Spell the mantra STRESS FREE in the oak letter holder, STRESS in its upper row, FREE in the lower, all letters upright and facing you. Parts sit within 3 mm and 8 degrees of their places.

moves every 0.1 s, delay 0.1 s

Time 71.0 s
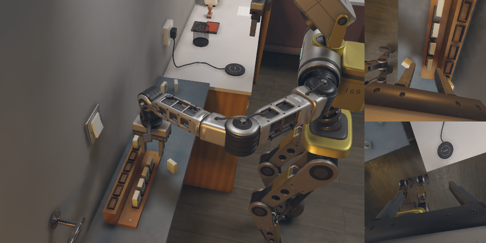C543 R578679579500600500531500595110e624643630 L484721454497600493405499532047e541663413

L519508557497506501500
L519507557497507501500
L519507556497507501500
L518507556497506501500
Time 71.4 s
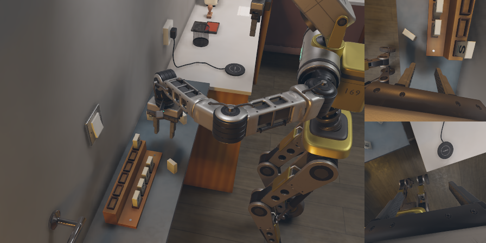C543 R578679579500600500531500595110e624644630 L492725479495599489409500541047e534662425

L518507557497506501500
L519507557497506502500e488499545
L519507557497506502500
L519506557498505502500
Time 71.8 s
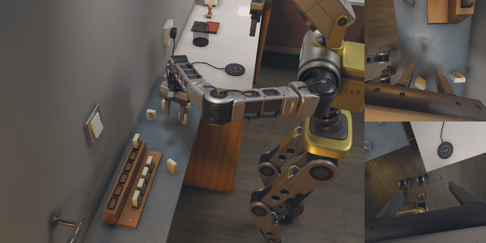C543 R578679579500600500531500595110e624644630 L500728503491598484413500549047e529663445

L518507555498504501500
L517506552499503501500
L515505543499502501500e504502541
L510504529
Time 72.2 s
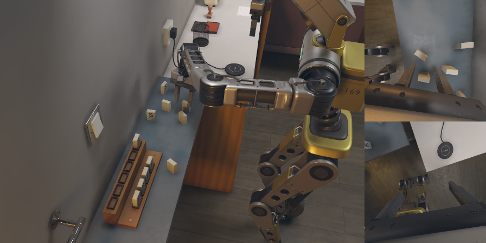C543 R578679579500600500531500595110e624643630 L507730525489598482415500553047e529665466

L505502516
L502501506
hold
hold
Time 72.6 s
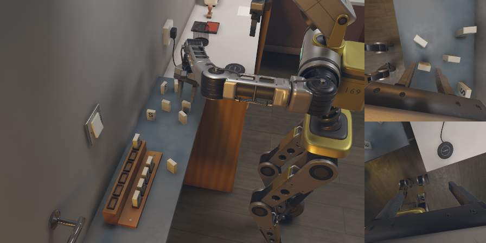C543 R578679579500600500531500595110e624643630 L509731529489598482415500553047e530665470

hold
L500505500
L500510499
L500515499
L499516500
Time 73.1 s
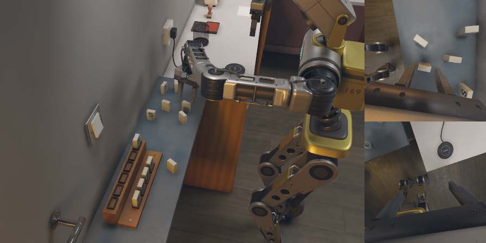C543 R578679579500600500531500595110e624643630 L509734529489598482415500553047e530668470

L499515500
L500512500
L501507500
L500504500500500500476
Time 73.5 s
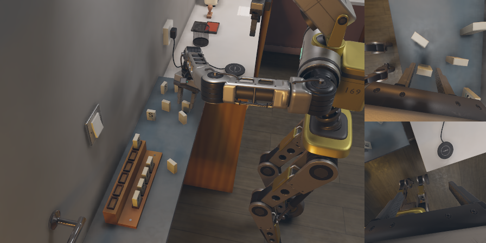C543 R578679579500600500531500595110e624643630 L509740529489598482415500553047e530670470

hold
hold
hold
L500499500
L500491500
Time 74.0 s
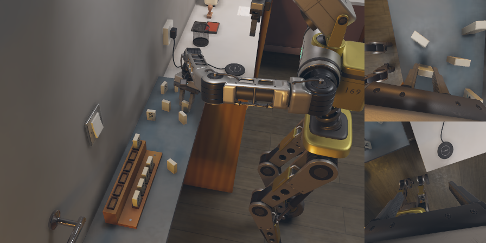C543 R578679579500600500531500595110e624643630 L509740529489598482415500553032e530671470

L499480498
L497465490500502500500e496479486
L493455479500504500500e496473475
L487459463500509499500e496477461
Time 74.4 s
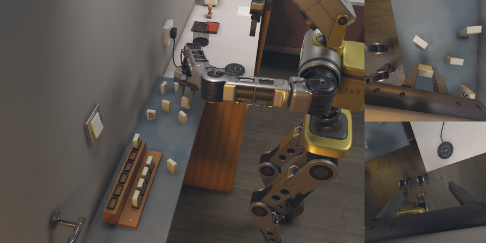C543 R578679579500600500531500595110e624643630 L508732527488598482416500554032e530666468

L483472450500515499500e499482447
L480485443500521500500
L478493441499525500500
L476496442499526500500
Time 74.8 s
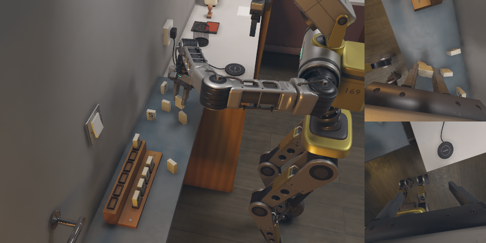C543 R578679579500600500531500595110e624643630 L500718505484598486432500574032e530658441

L474496443500526500500
L471496444500527500500e517499454
L469496445499527500500
L467496447499527500500
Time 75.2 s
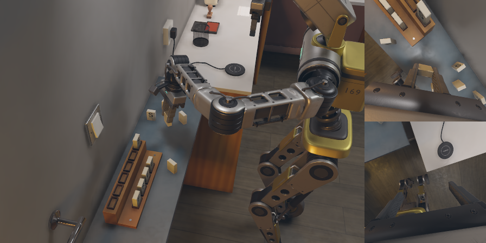C543 R578679579500600500531500595110e624643630 L488717480480598493466499594032e537658420

L465497448500527500500
L464497449500526500500
L463497450499525500500
L463501452499520501500e499502500
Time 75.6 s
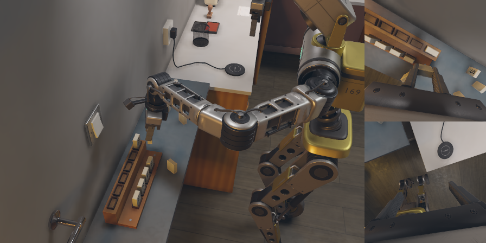C543 R578679579500600500531500595110e624643630 L475715461480598501499499600032e541660413

L466506456500514501500e496502505
L477512470
L488515485499503500500
L495510496
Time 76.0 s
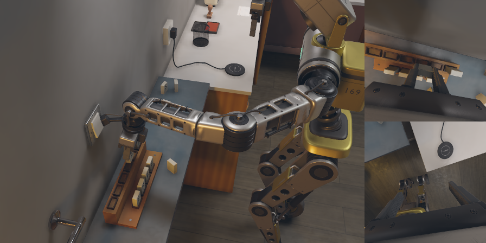C543 R578679579500600500531500595110e624643630 L461719442480598505520499598032e540663415

L499503500
hold
hold
L500503500
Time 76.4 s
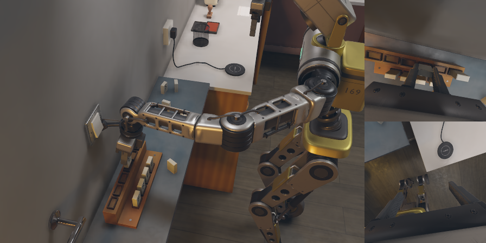C543 R578679579500600500531500595110e624643630 L461720441480598504521500598032e539663415

L499506500
L499506501
L500503501
L500502500
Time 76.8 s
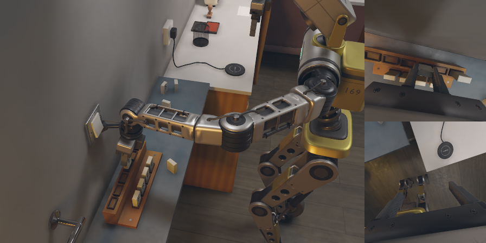C543 R578679579500600500531500595110e624643630 L460722442480598504521500598032e539664416

L500503500
L500504500
L500504500
L500505500
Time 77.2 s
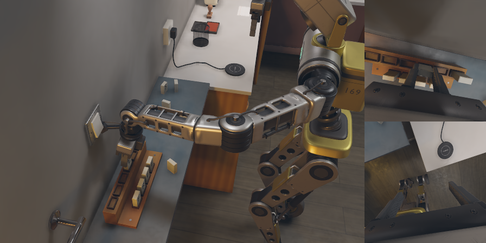C543 R578679579500600500531500595110e624643630 L460723442480598504521500598032e539664416

L500506500
hold
hold
hold
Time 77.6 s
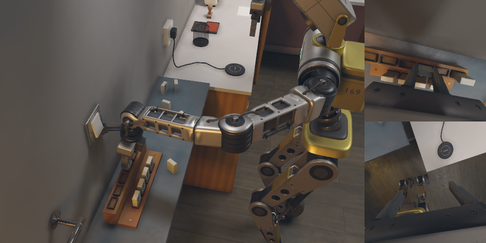C543 R578679579500600500531500595110e624643630 L460725442480598504521500598032e539665416

L500500500500500500510
L500500500500500500507
hold
hold
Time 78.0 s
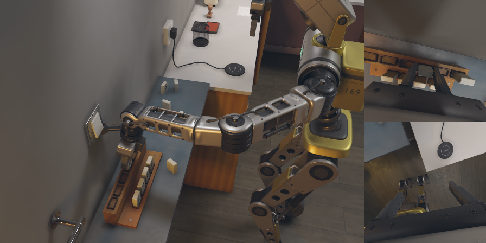C543 R578679579500600500531500595110e624643630 L460725442480598504521500598039e539665416

L500498500
L500491500
L500482500
L500469503
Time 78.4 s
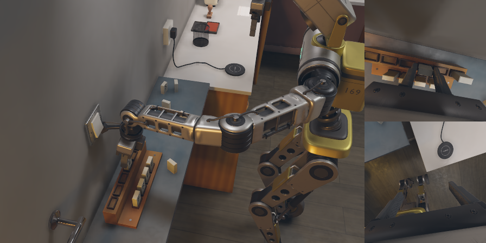C543 R578679579500600500531500595110e624643630 L460721442480598504521500598039e539663415

L501460508500500500490
L504468522
L507485536e495489510
L508502549
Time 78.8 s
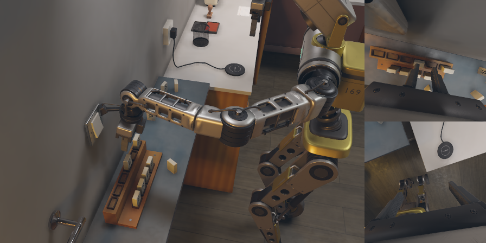C543 R578679579500600500531500595110e624643630 L462709448480598504521500598029e539659416

L509513556
L511519560500501500500
L511519560
L511518559e487504532
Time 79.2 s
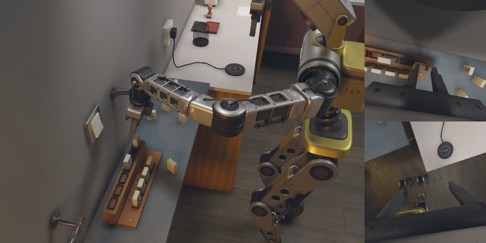C543 R578679579500600500531500595110e624643630 L466715475480598504522500598029e533660428

L511518559e489505534
L510518559501501500500e489506539
L510519559e491507542
L510519556
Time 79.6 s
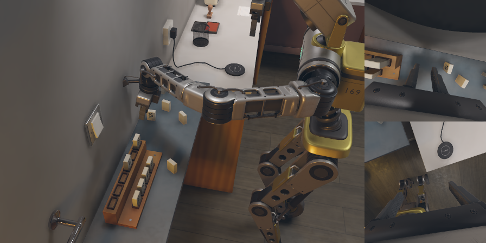C543 R578679579500600500531500595110e624643630 L471723501480598505523500597029e529662444

L509518550
L506517534
L503514517
L501508505
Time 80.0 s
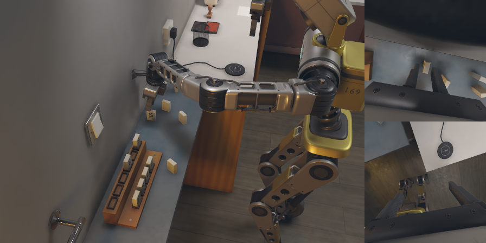C543 R578679579500600500531500595110e624643630 L474730516480598505523500597029e528667457

hold
L500500500
hold
L500501500
L500505500
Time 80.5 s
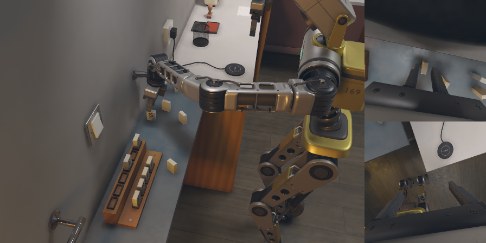C543 R578679579500600500531500595110e624643630 L474731516480598505523500597029e528667457

L500510500
L500515500
L500516500
L500514500
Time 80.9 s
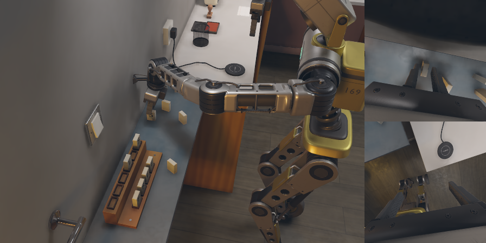C543 R578679579500600500531500595110e624643630 L474736517480598505523500597029e529670458

L500512500
L500507500
L500504500500500500478
hold
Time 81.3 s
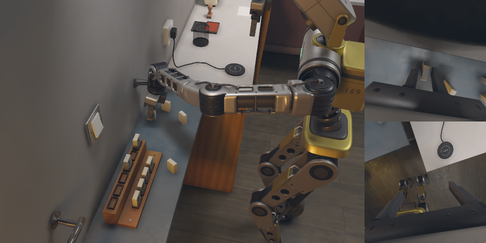C543 R578679579500600500531500595110e624643630 L474740517480598505523500597028e529672458

hold
hold
L500499500
L500492500
L500482498e499488495
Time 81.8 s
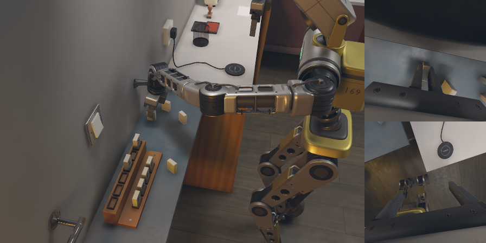C543 R578679579500600500531500595110e624643630 L474739516480598505523500597013e529672458

L500469489500497500500e499479486
L500459477499493500500
L501460464500483500500
L502469454500473500500
